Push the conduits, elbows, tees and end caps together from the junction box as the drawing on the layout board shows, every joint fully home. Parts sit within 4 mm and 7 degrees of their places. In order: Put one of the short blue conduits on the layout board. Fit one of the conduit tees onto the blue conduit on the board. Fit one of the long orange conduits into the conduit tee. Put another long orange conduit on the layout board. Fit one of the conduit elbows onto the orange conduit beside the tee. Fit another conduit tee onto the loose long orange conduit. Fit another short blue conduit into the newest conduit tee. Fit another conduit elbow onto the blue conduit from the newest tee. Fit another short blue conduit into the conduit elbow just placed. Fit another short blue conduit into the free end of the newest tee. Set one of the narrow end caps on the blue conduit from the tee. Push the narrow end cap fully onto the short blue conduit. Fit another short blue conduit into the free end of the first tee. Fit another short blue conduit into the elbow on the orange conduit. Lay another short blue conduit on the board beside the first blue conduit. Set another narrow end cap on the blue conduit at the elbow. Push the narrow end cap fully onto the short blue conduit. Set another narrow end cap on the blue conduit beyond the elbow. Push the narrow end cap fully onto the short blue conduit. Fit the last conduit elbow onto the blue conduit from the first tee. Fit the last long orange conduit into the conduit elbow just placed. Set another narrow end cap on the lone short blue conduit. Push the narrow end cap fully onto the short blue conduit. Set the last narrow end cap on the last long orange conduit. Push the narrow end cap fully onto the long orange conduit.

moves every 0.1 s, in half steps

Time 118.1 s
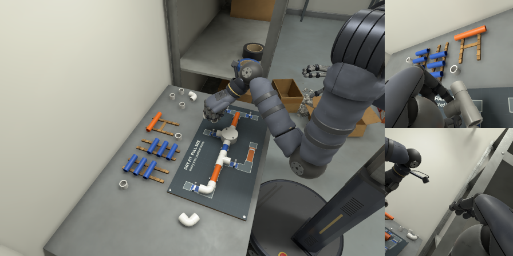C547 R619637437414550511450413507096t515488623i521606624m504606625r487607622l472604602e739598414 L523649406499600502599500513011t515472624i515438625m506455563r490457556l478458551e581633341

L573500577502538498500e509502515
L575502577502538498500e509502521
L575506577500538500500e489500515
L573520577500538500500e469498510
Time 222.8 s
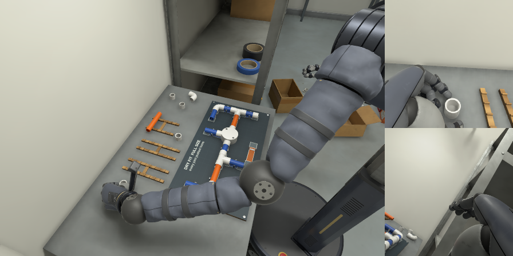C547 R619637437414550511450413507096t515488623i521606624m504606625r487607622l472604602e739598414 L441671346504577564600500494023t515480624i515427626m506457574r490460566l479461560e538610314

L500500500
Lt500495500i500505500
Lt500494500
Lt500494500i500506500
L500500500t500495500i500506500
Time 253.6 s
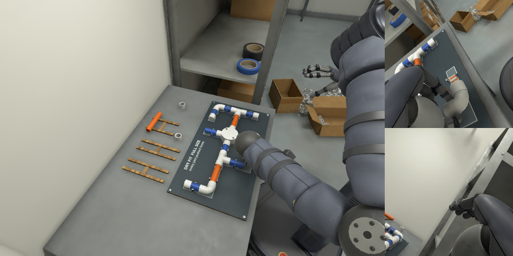C547 R619637436414550511450413507096t515488623i521606624m504606625r487607622l472604602e739598414 L550661362502600501466501406010t516471624i516436625m507455563r490457556l478458551e561578274

L507554488e528538508
L500530498e506518506
Le498506504
hold
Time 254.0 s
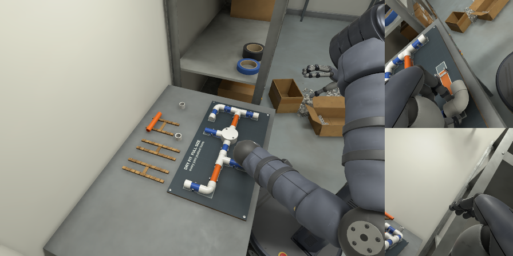C547 R619637437414550511450413507096t515488623i521606624m504606625r487607622l472604602e739598414 L550667362502600500464501407010t516471624i516436625m507455563r490457556l478458551e565583276

hold
L500500500
L496504502498502500500
L494510502
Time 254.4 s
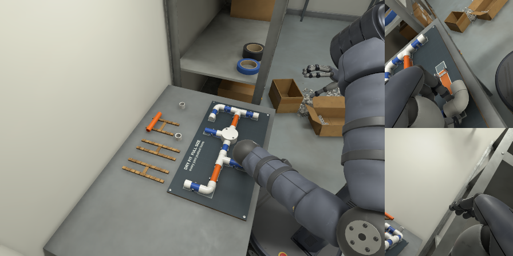C547 R619637437414550511450413507096t515488623i521606624m504606625r487607622l472604602e739598414 L549667362501600500463500407010t516471624i516436625m507455563r490457556l478458551e564583276

L492510503498502500500
L494506502
L492502503
L490500505
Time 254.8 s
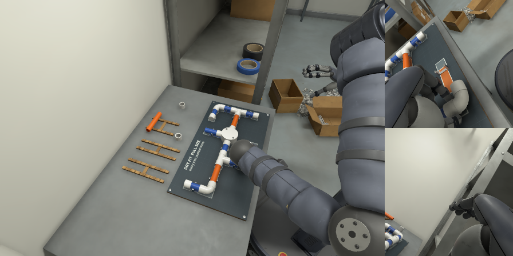C547 R619637437414550511450413507096t515488623i521606624m504606625r487607622l472604602e739598414 L548669362502600499462500407010t516471624i516436625m507455563r490457556l478458551e562584277

L490500505
L494500502
hold
hold
hold
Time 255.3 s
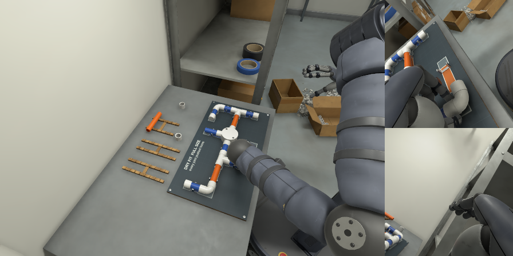C547 R619637437414550511450413507096t515488623i521606624m504606625r487607622l472604602e739598414 L547669363502600499462500407010t516471624i516436625m507455563r490457556l478458551e561585277

L492500503
L484500507
L479500509
L482500507
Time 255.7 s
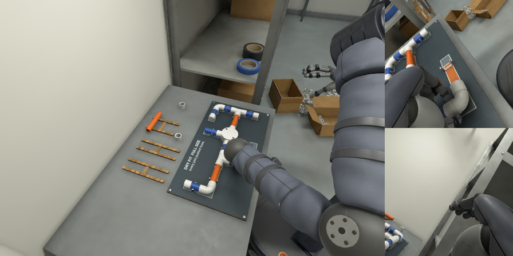C547 R619637437414550511450413507096t515488623i521606624m504606625r487607622l472604602e739598414 L544669364502600499462500407010t516471624i516436625m507455563r490457556l478458551e559586279

hold
L496500502
hold
hold
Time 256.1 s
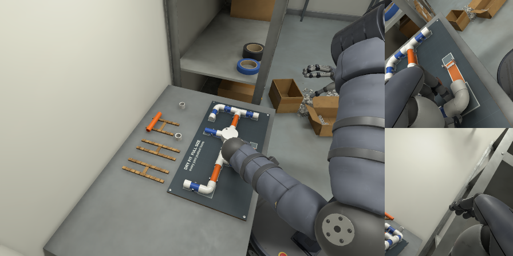C547 R619637436414550511450413507096t515488623i521606624m504606625r487607622l472604602e739598414 L543669364502600499462500407010t517471624i516436625m507455563r490457556l478458551e558586279

Lt500487497i501513496
Lt500496499i500504499
Lt500501500i500499500
Lt500502500i500498500
Lt500503500i501497500
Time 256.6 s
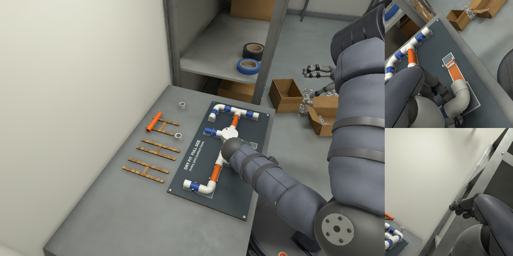C547 R619637437414550511450413507096t515488623i521606624m504606625r487607622l472604602e739598414 L543669364502600499462500407013t517473624i516434625m507455563r490457556l478458551e558586279

Lt500504500i501496500
Lt499505500i500494500m500501505r500502503l501502502
Lm500500506r500502506l501503503
Lt499502500i499497500m500500506r500500505l500502505
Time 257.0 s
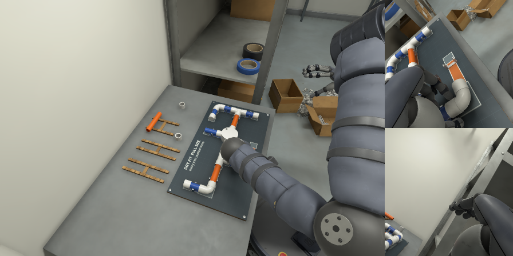C547 R619637437414550511450413507096t515488623i521606624m504606625r487607622l472604602e739598414 L543669365502600499462500407021t516478624i516428625m507456567r490459559l479460553e558586279

Lt499501500i499499500m500500505r500500503
Lm500501505r500500502l500500502
Lr500500502l501500502
Lr500500502
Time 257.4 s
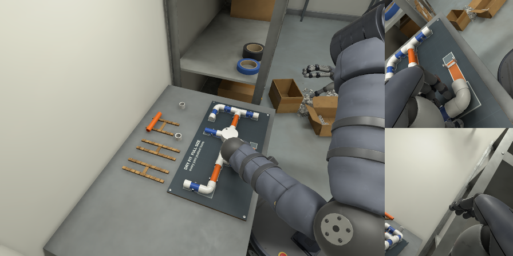C547 R619637437414550511450413507096t515488623i521606624m504606625r487607622l472604602e739598414 L543669364502600499462500407022t515479624i515428625m507456574r490459563l479461557e558586279

Lr500500502l501500502
hold
L500496500r500501501l500500501
L500486500r500501501l500500501
L498470502500498500500t500496500i500504500r500501501
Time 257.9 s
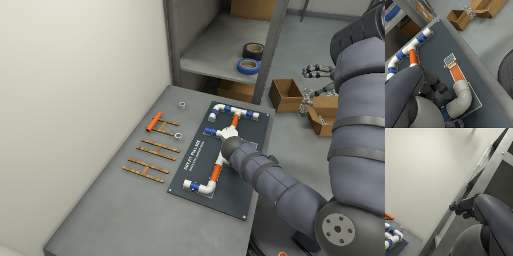C547 R619637437414550511450413507096t515488623i521606624m504606625r487607622l472604602e739598414 L542667364502600499463500407022t515479624i515428625m507456574r490460566l479461559e558585279

L483448513500490500500t500495500i500505500
L462434528500480500500t500499500i500501500e508508501
L435446546500464500500t500495499i501505499r500500499l500500499e507540518
L412466561500452500500t500499500i500502500r500500501l500499500e488554533
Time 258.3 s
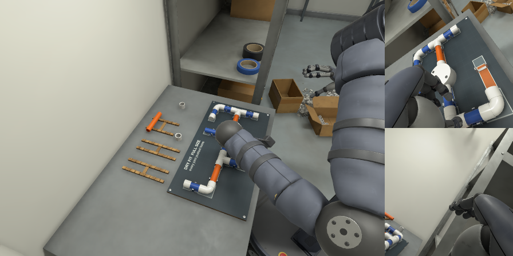C547 R619637436414550511450413507096t515488623i521606624m504606625r487607622l472604602e739598414 L532655372502600499482500402014t515474624i516433625m507456574r490460565l478461559e559587279

L399484568500448500500t500495499i500506499r500500499e469556546
L397496570500446502500t501489497i501511497m500500497r500500497l501499498e464560556
L399500570500444502500t499501500i499499500m499500501r500500501l501500500e468564564
L401500568500444502500r500500501e471564574
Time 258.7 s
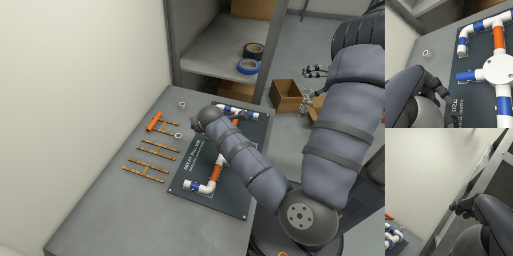C547 R619637437414550511450414507096t515488623i521606624m504606625r487607622l472604602e739598414 L510654386502600500522499402007t515469623i516437624m506456573r490460565l479460559e552600291

L401500570500444502500i499493502m500500502r500500502e473564584
L401500570500444502500e472562594
L399500570500446502500e473558603
L399500570500446502500
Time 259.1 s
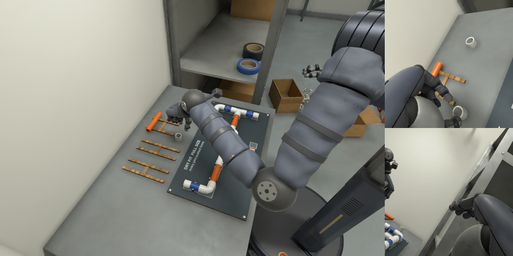C547 R619637437414550511450413507096t515488623i521606624m504606625r487607622l472604602e739598414 L489654401501600500558499419014t515474624i515433625m506456575r490460566l479461559e545613311

L401502570500444502500
L401502570500444502500
L403506570500446502500
L408512566498450502500
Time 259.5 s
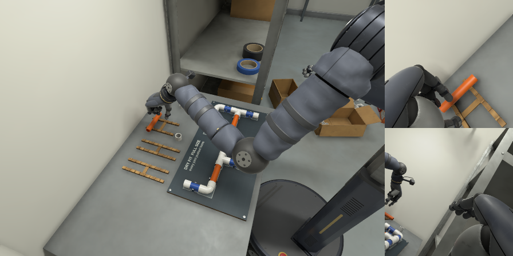C547 R619637437414550511450413507096t515488623i521606624m504606625r487607622l472604602e739598414 L468655416501600501586499448014t515474624i515433625m506456574r490460566l479461559e538619337

L431520550498462502500
L456522531500474504500
L481518513
L496506504500496502500
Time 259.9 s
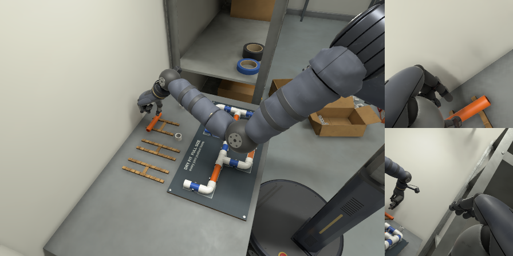C547 R619637437414550511450413507096t515488623i521606624m504606625r487607622l472604602e739598414 L459658422500600500593500463014t515474624i515433625m506456574r490460566l479461559e535618352

hold
hold
hold
hold
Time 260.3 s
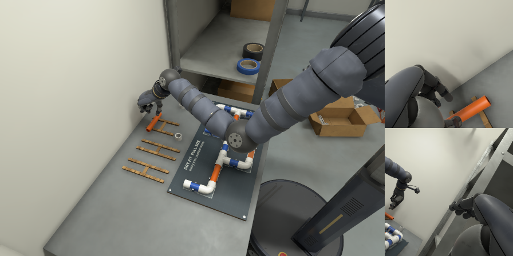C547 R619637437414550511450413507096t515488623i521606624m504606625r487607622l472604602e739598414 L459658422500600500593500463014t515474624i515433625m506456574r490460566l479461559e536618353

L505524508
L509546517
L507550514
L500538506
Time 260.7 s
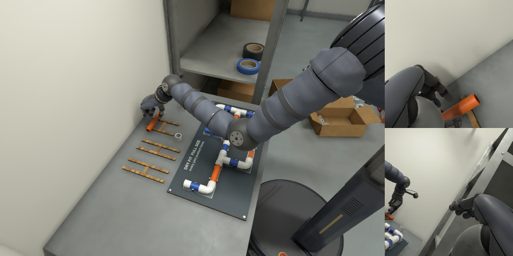C547 R619637437414550511450413507096t515488623i521606624m504606625r487607622l472604602e739598414 L460666424500600500593500463014t515474624i515433625m506456574r490460566l479461559e537619355

L500528502
L500518500
hold
L500502498
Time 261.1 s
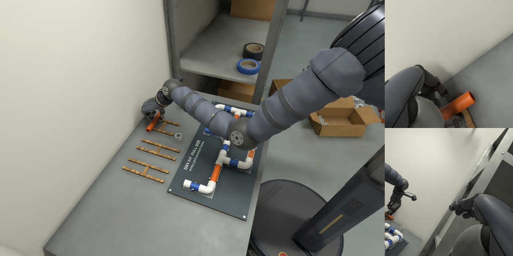C547 R619637437414550511450413507096t515488623i521606624m504606625r487607622l472604602e739598414 L460670425500600500593500463014t515474624i515433625m506456574r490460566l479461559e538619356

hold
Lt500496500i500505500
hold
Li500506500
Lt500497501i500506500
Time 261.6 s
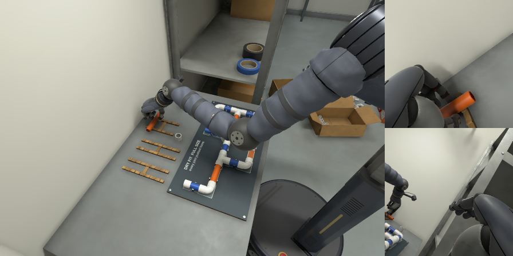C547 R619637437414550511450413507096t515488623i521606624m504606625r487607622l472604602e739598414 L460670424500600500593500463009t515470624i515437626m507456574r490460566l479461559e538619356

Li500501500
Lt501499500i501505499
Lt501492497i502511496m500500498r500499498l500500499
Lt502486495i503517494m500500497r500500497l500500497
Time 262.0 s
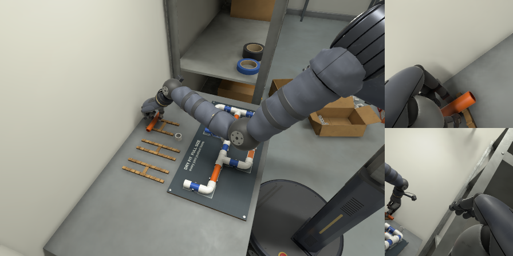C547 R619637437414550511450413507096t515488623i521606624m504606625r487607622l472604602e739598414 L460669424500600500593500463007t515470625i516439626m507456574r490460566l479461559e538619356

Lt501484494i503518493m500500497r500500497
Lt502483495i503518494m500500497r500500497l501500497
Lm500500497r500500497
Lm500500497r500500497l500500498
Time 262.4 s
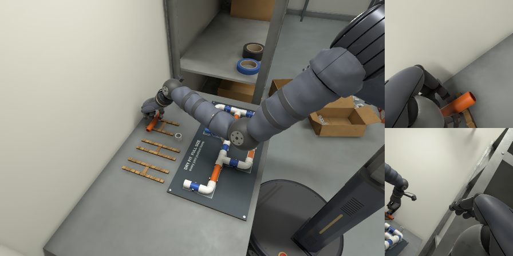C547 R619637437414550511450413507096t515488623i521606624m504606625r487607622l472604602e739598414 L460670424500600500593500463006t515469624i516440626m507456570r490460562l479460556e538619356

Lm500500497r500500497l500500498
L500492500
L500478500m500500497r500499497l500499498
L506456496500508500500
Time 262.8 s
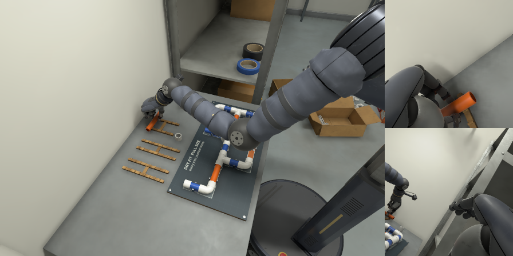C547 R619637437414550511450413507096t515488623i521606624m504606625r487607622l472604602e739598414 L460668424500600500593500463006t515469624i516440626m507456567r491460558l479460553e538619356

L521432491498520500500m500500497l500499498
L539432482498536500500r499499499
L558452474498554502500
L570476468496564502500m500499499r500498499l500499499
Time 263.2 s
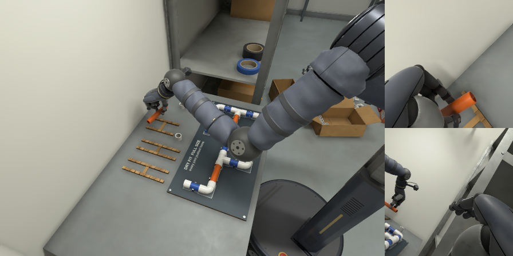C547 R619637437414550511450413507096t515488623i521606624m504606625r487607622l472604602e739598414 L468655421499600499581500441006t515469624i516440626m507456564r490459557l478459551e536618344

L574492467496568502500
L574500467498570502500
L574502467498570502500
L574500467498570504500
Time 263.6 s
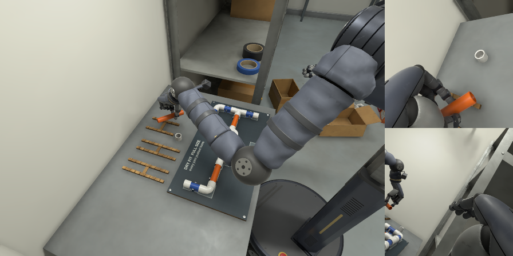C547 R619637437414550511450413507096t515488623i521606624m504606625r487607622l472604602e739598414 L484654414495600497543500409007t515469624i516440626m507455563r490457556l478458551e536613325

L574500467500570504500
L574500467500570502500
L574500467500568502500
L574502465500568502500
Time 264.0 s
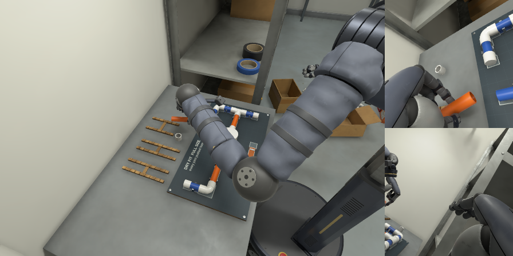C547 R619637437414550511450413507096t515488623i521606624m504606625r487607622l472604602e739598414 L499654407491600500493500400007t515469624i516440626m507455563r490457556l478458551e534605312

L572502465502570502500
L572500465502570502500e496474474
L572500465502568502500
L572502467502568502500
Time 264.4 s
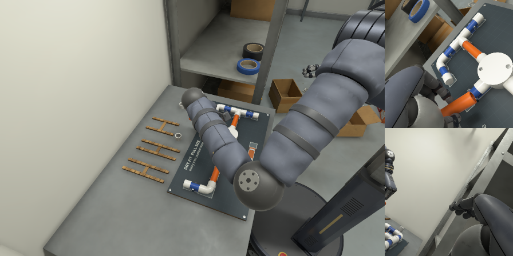C547 R619637437414550511450413507096t515488623i521606624m504606625r487607622l472604602e739598414 L515654400490599506446500416007t515469624i516440626m507455563r490457556l478458551e533599305

L572502467504570502500
L570500464504568502500
L570500464504568502500
L572500465504568500500
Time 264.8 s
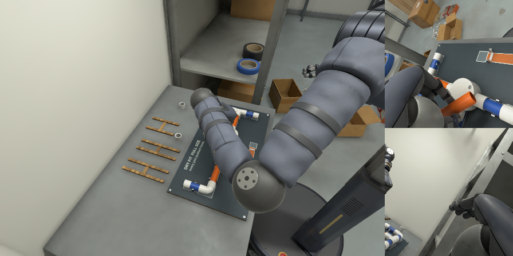C547 R619637437414550511450413507096t515488623i521606624m504606625r487607622l472604602e739598414 L530654393492599514412500453007t515469624i516440626m507455563r490457556l478458551e531595303

L570500466504568500500
L570502466502568500500
L570504466502568500500
L568516466504566498500
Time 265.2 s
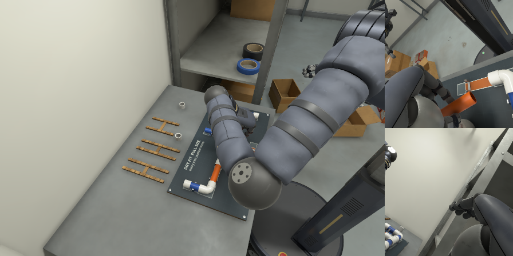C547 R619637437414550511450413507096t515488623i521606624m504606625r487607622l472604602e739598414 L546655385500598518400499502007t515469624i516440626m507455563r490457556l478458551e529594304

L566534468504564498500t503483495i502517494
L552546475502550498500
L525544490500524500500
L506532496500506500500
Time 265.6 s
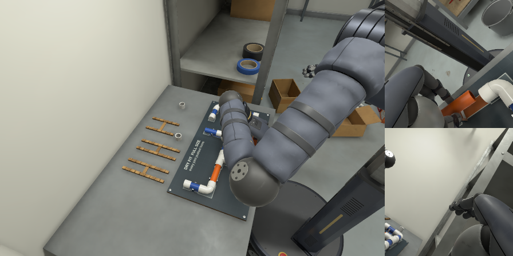C547 R619637437414550511450413507096t515488623i521606624m504606625r487607622l472604602e739598414 L557663380507598519407500537007t516469624i515440626m507455563r490457556l478458551e531599308

L500516500
hold
hold
hold
L498506498500504500500
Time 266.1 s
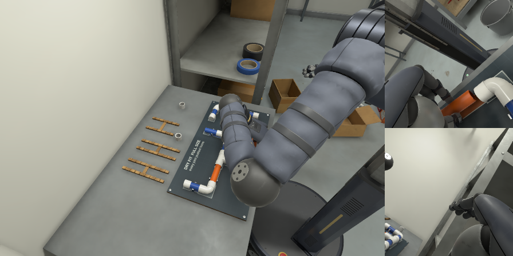C547 R619637437414550511450413507096t515488623i521606624m504606625r487607622l472604602e739598414 L557665380507598520407500537007t516469624i515440626m507455563r490457556l478458551e532600308

L494514494502506500500
L494514494
L496506494
L498500494
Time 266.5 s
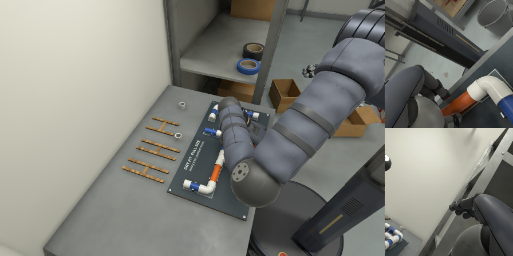C547 R619637437414550511450413507096t515488623i521606624m504606625r487607622l472604602e739598414 L556667379508598520408499539007t516469624i515440626m507455563r490457556l478458551e532600308

L498498496
L498498496
L498498496498500500500t501483494
L500500498492500503500
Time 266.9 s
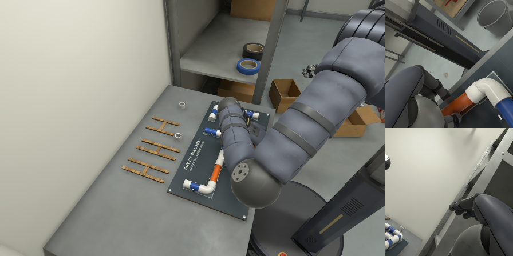C547 R619637437414550511450413507096t515488623i521606624m504606625r487607622l472604602e739598414 L556667378508598520408500539007t516469624i515440626m507455563r490457556l478458551e531599307

L500504500486500505500
L500506500484500507500
L500506500482500507500
L500504500488500505500
